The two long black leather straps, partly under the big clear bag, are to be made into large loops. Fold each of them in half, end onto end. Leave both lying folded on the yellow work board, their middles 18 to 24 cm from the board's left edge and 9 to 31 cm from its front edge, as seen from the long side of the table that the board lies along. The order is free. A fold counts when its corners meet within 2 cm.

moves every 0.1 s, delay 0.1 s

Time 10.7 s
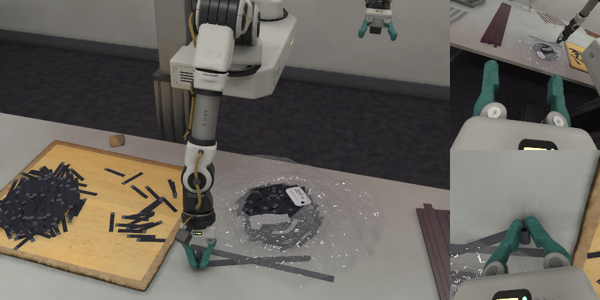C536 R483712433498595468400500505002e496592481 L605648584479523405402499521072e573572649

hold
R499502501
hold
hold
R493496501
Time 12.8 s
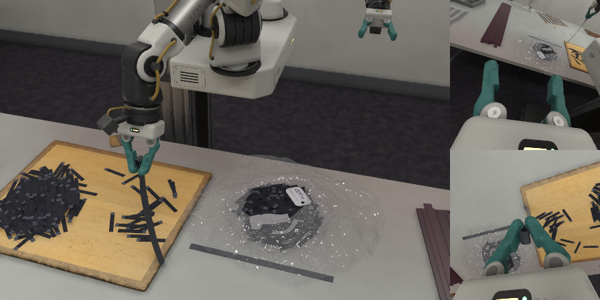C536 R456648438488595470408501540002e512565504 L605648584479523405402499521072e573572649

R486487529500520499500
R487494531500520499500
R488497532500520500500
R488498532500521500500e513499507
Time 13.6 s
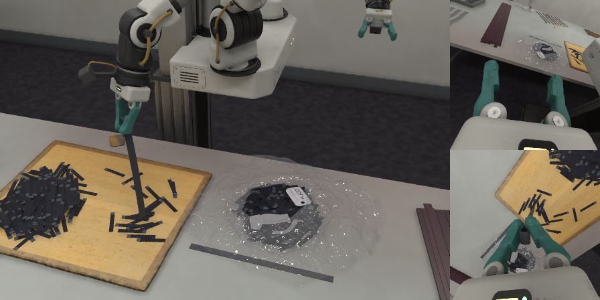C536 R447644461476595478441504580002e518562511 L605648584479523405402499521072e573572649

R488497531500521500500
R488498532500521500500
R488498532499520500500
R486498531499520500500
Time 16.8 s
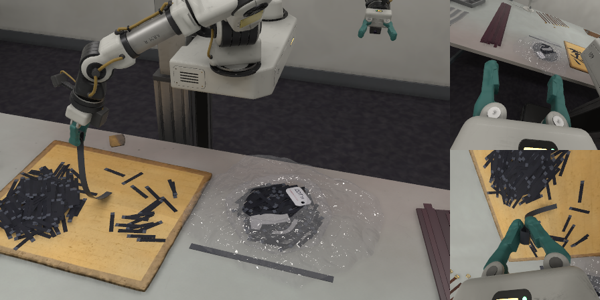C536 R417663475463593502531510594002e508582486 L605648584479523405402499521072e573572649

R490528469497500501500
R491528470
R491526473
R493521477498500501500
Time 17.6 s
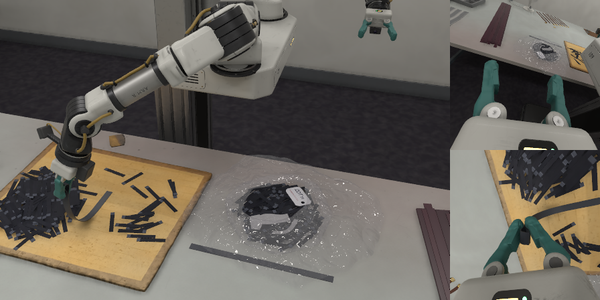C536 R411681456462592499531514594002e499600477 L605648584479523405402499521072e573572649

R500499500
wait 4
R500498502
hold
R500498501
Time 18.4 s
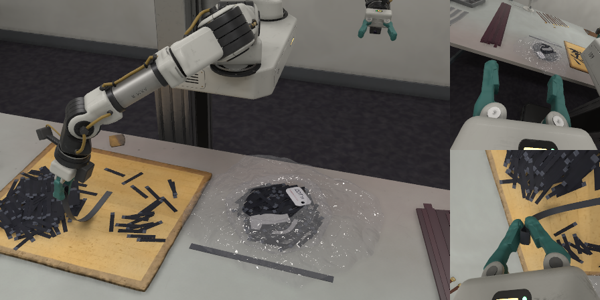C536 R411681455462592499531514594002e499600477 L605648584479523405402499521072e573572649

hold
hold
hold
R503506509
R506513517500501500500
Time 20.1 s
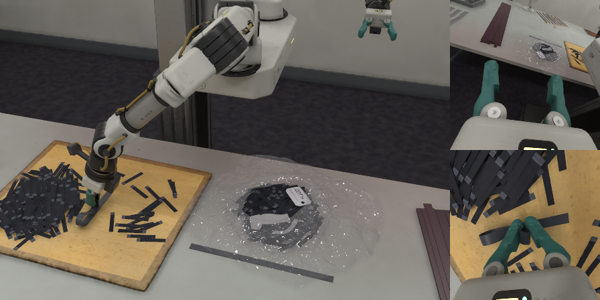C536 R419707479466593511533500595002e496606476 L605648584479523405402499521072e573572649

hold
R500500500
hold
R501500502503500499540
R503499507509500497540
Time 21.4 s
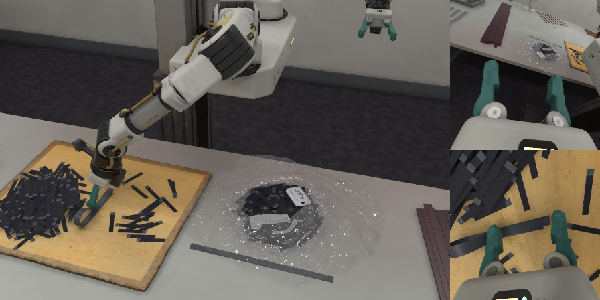C536 R422707487469593522533488594072e499609475 L605648584479523405402499521072e573572649

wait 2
R499499497500500500460
R497499492500500500460
R495500486499500500460e496503500
R494501483497500501500e495503500
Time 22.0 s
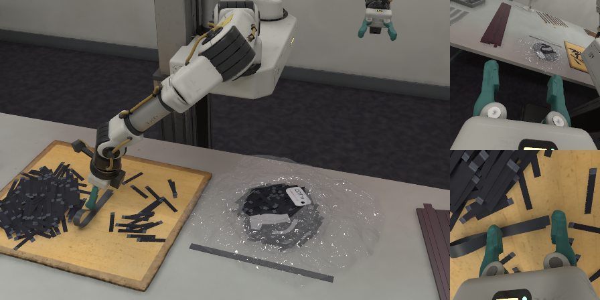C536 R421707484470593522533488594072e498611475 L605648584479523405402499521072e573572649

R494502485494500502500
R496503489490500503460
R498504494486500504467
R499503498485500505500
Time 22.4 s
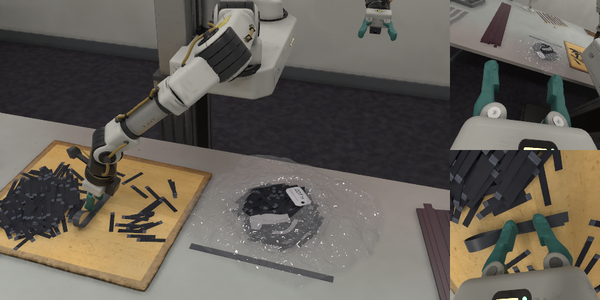C536 R419708479468593516533496594018e496610475 L605648584479523405402499521072e573572649

R500503500489500504500
R500504501494500502500
hold
hold
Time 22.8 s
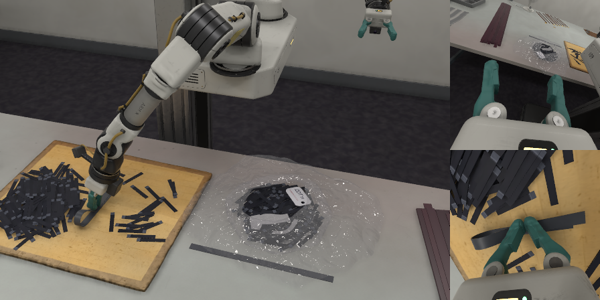C536 R419710478462593501533512594000e488601479 L605648584479523405402499521072e573572649

R500503500500500500500
hold
hold
R498501495500500500540
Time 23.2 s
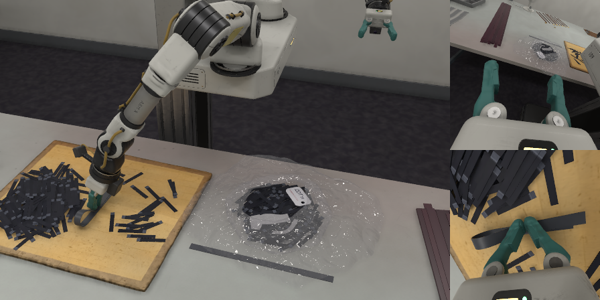C536 R419710478462592501533513594000e487600480 L605648584479523405402499521072e573572649

R496500488500500500540
R493499481500500500540
R493499478500500499540
R494502483501500499540
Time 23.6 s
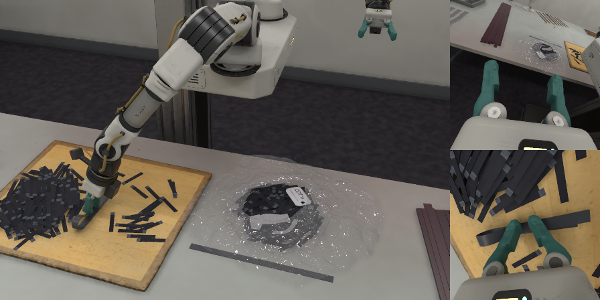C536 R417708473462592501533513593034e491605477 L605648584479523405402499521072e573572649

R496504490501500500528
R498505495502500499500
R500505499505500498500
R500506499508500497500
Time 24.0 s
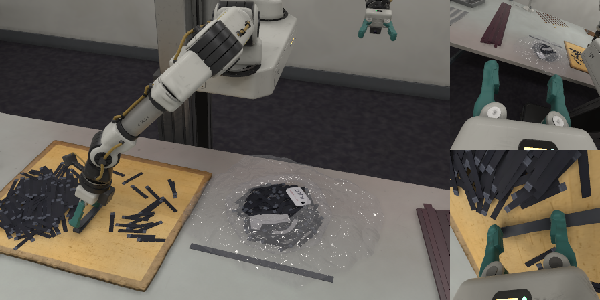C536 R416709469463593504533510594070e494610476 L605648584479523405402499521072e573572649

R499507499510500497500
R499508499510500497500
R500509500508500497500
R500509500505500498500
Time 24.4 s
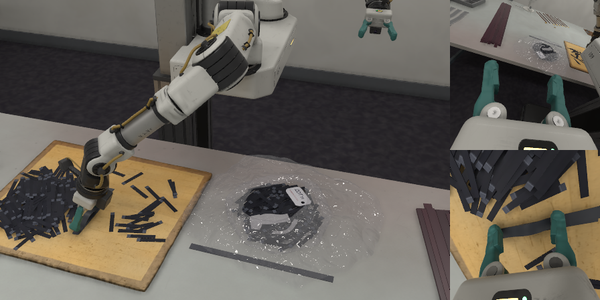C536 R416709469466593514533498594070e496617474 L605648584479523405402499521072e573572649

hold
R500510500
hold
hold
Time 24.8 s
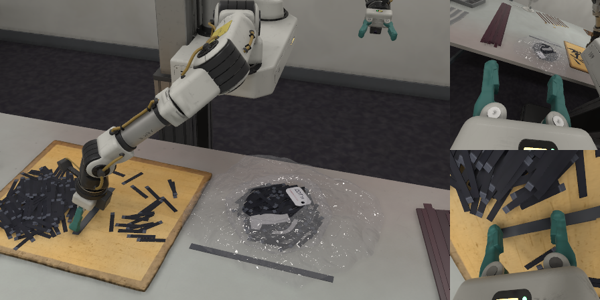C536 R416709469467593515533497594070e496617474 L605649584479522405402499521072e573572649

hold
R500510501504500498500
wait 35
R501509501
R501504501
R501498501
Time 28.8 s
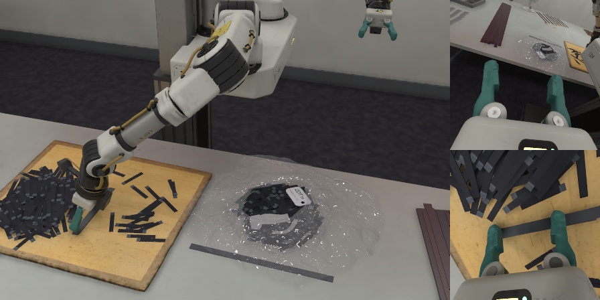C536 R416709469467593514533497594071e496617474 L605649584479523405402499521072e573572649

R500490501
R500481501e504488501
R500472502
R501468502
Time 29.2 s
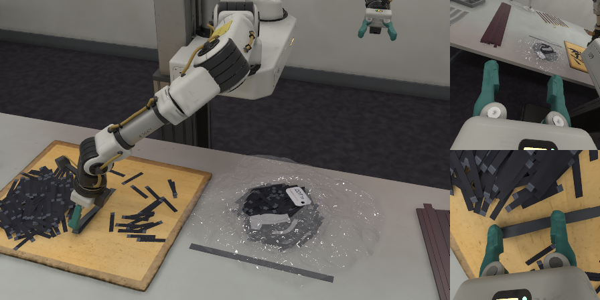C536 R416706469468593517533494594070e497615474 L605648583479523405402499521072e572572649

R500466501
R500468500
R500479501
hold
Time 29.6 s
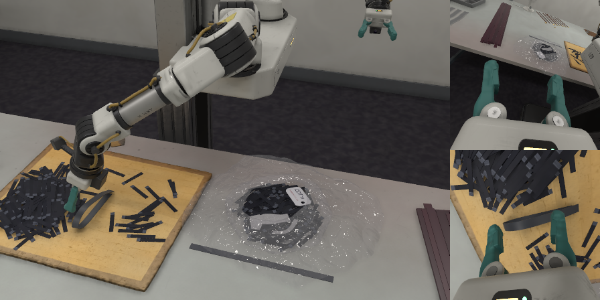C536 R416692469468593517533494594070e500606476 L605648584479523405402499521072e573572649

R499499501
hold
hold
hold
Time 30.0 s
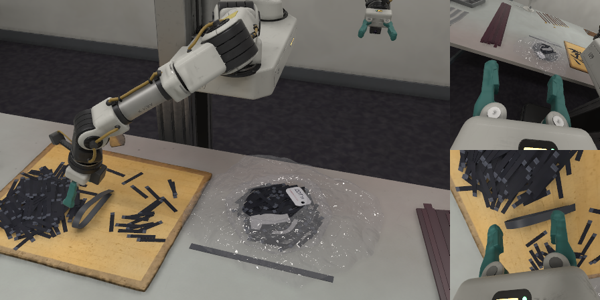C536 R416691469468593518533493594070e500606476 L605648584479523405402499521072e573572649

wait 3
R508499498499495500494
R517498496499490499500
R525496494499485498500
R528495493499482498500
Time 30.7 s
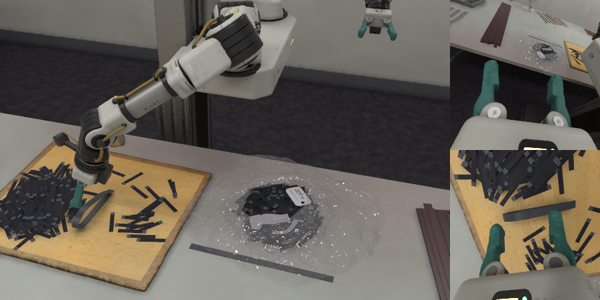C536 R421690467467594513522494597064e504602477 L605648584479523405402499521072e573572649

R530495492498481498500e514472510
R529495492498481498500e511472511
R529495492498481498500e509474512
R530496492498481498500e508476513
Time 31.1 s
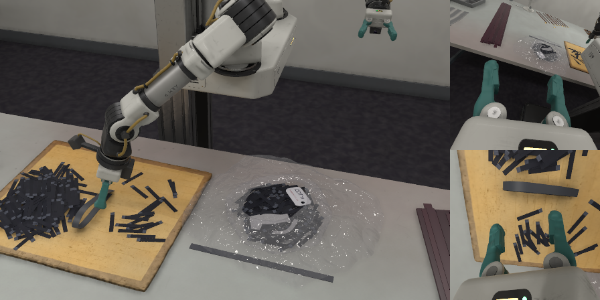C536 R434688464468595501494496600064e509591481 L605648584479523405402499521072e573572649

R531497492498481498500e506477514
R531498491499482498500e503478514
R531500491499481498500e500480514
R531501492498481498500
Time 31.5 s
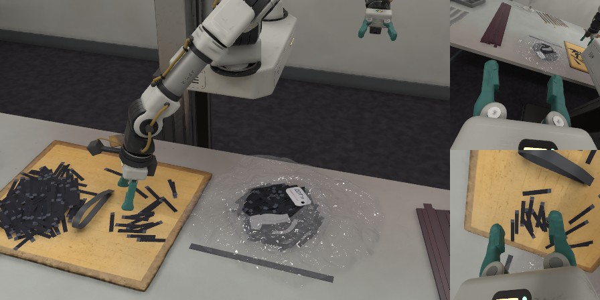C536 R446688460471595491468499595064e511582487 L605648584479523405402499521072e573572649

R531503492498481498500
R531505492498481498500
R531506492498481497500
R531506492498481497500
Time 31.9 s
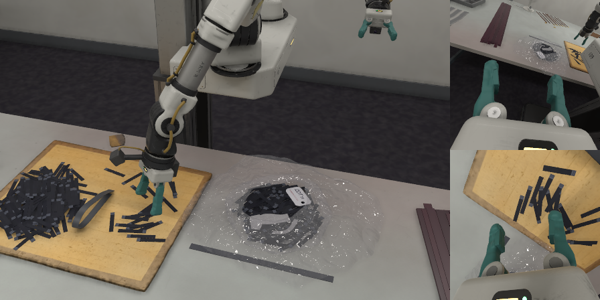C536 R458690457476595483447502584064e509577490 L605648584479523405402499521072e573572649

R531506492498481497500
R531506492498481498500
R531506492498481498500
R532507493498481498500
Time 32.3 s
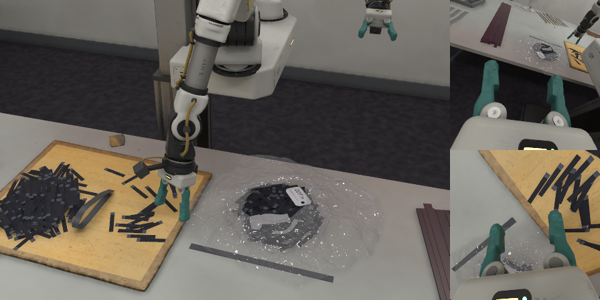C536 R470693453484596475426505567064e502574494 L605648584479523405402499521072e573572649

R531509492498481497500
R530512492498481497500
R528517492498483497500
R524521492498485498500
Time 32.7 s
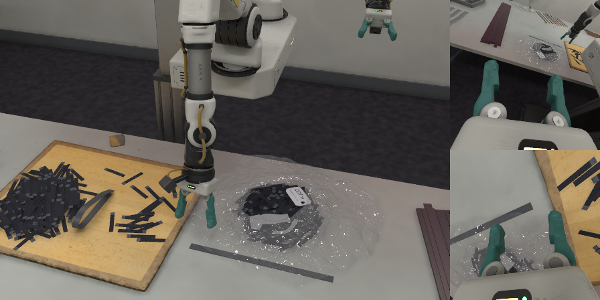C536 R484698449495595470410508543064e485577495 L605648584479523405402499521072e573572649

R518521494498488498500
R512517497499492498500
R506509499499496498500
hold
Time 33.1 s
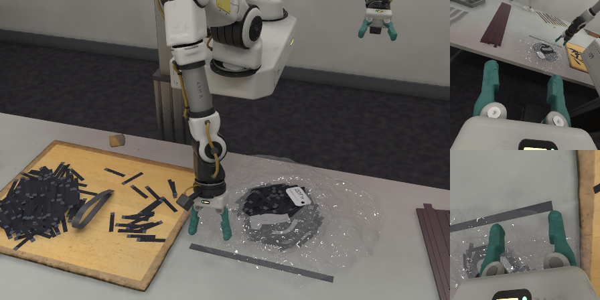C536 R490705448500595469406510531064e478583492 L605648584479523405402499521072e573572649

hold
R499500501
hold
R499502499
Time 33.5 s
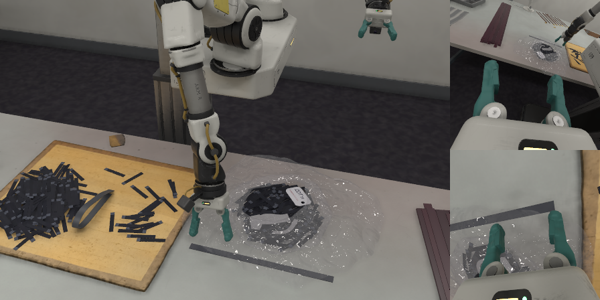C536 R490705447501595468405511531064e477584492 L605648584479523405402499521072e573572649

R498507495
R497510491
R496512490
R497510492500501500500
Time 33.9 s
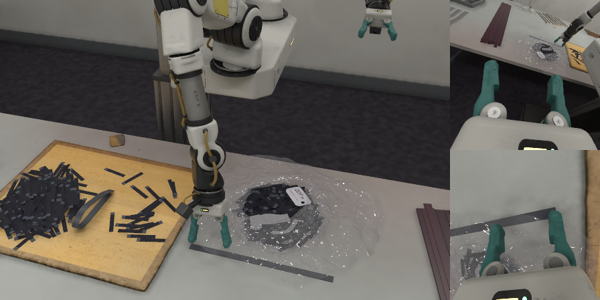C536 R489709444501595468405511531064e477588490 L605648584479523405402499521072e573572649

R498507497
R498503497500499501500
R497502493500495500500
R497502486500490500500
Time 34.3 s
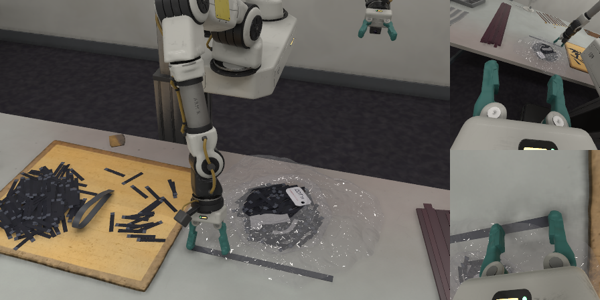C536 R488711443500595468405510530064e477590488 L605648584479523405402499521072e573572649

R496502480500486501500
R496503477500485502500
R498503479500487503500
R499503485500491505500
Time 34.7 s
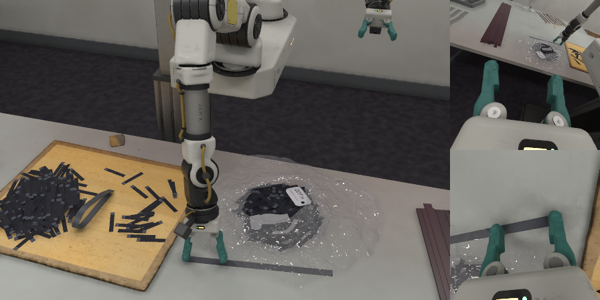C536 R487711434503595469401507511064e488591483 L605648584479523405402499521072e573572649

R500504492501495506500
R500503498501498505500
hold
R500502500
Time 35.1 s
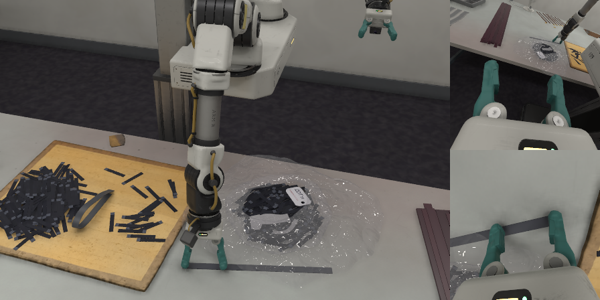C536 R487712432498595470400500506064e495592481 L605648584479523405402499521072e573572649

hold
hold
R500502500500500500490
R500502500500500500490
R500502500500500500490
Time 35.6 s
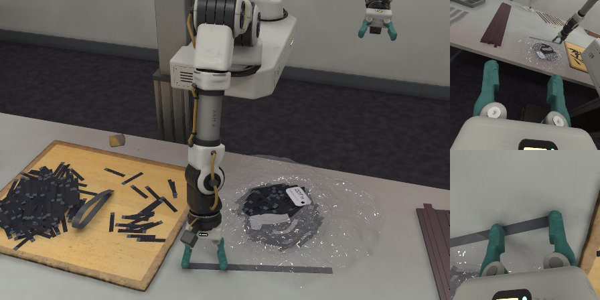C536 R487712432498595470400500506064e495592481 L605648584479523405402499521072e573572649

R500502500500500500490
R499503501500500500490
R499503501500500500490
R499503501500500500490
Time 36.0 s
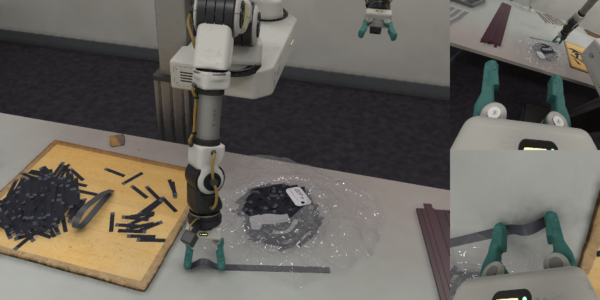C536 R487712432498595470400500506049e495592481 L605648584479523405402499521072e573572649

R500503501500500500490
R500503501500500500490
R500503501500500500490
R500502501500500500490
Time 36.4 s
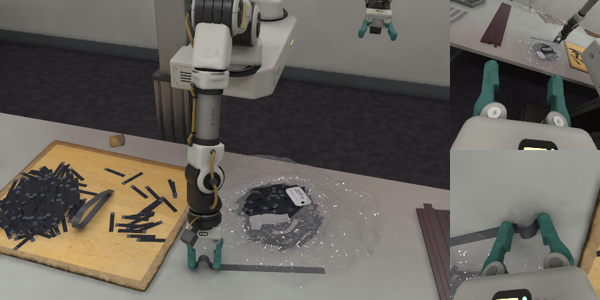C536 R487711432498595469400500506031e494592481 L605648584479523405402499521072e573572649

R499502501500500500490
R499502500501501500490
R499502500501501500492
R500502501500500500492
